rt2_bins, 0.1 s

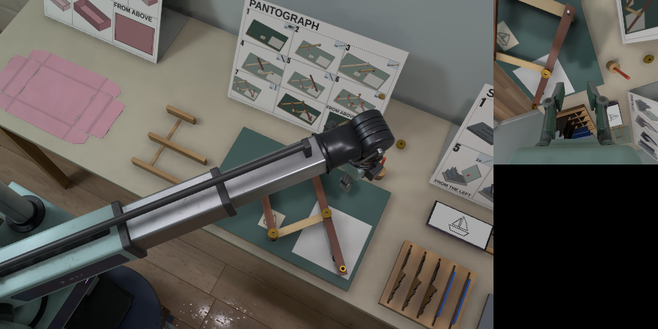R 576 605 149, 0 0 -100, 34 94 0, 40. Base. Camera 617 131 1239, -23 33 -92, 87 48 -5

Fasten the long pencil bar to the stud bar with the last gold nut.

0 133 143 128 127 128 165 150 128 128 128
